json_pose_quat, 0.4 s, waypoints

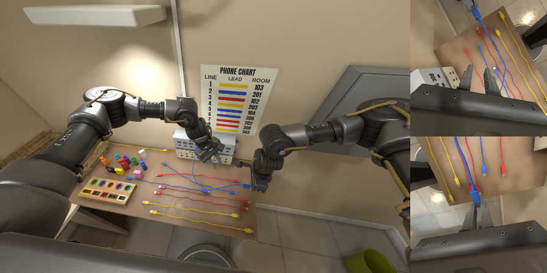R 417 -164 988, 0 0 -100, 100 -5 0, 10. L 485 0 1035, -10 -42 -90, -71 67 -23, 25. Base. Camera 131 10 1573, 69 9 -72, 12 -99 0
{"right": {"position": [0.417, -0.164, 0.988], "rotation": [0.001, 0.724, 0.690, 0.001], "gripper": 0.010}, "left": {"position": [0.485, 0.000, 1.035], "rotation": [0.129, 0.368, -0.903, 0.178], "gripper": 0.025}, "base": [0.000, 0.000, 0.000]}

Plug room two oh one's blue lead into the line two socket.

{"right": {"gripper": 0.000}, "left": {"position": [0.442, -0.065, 1.044], "rotation": [0.234, 0.519, -0.784, 0.247]}}
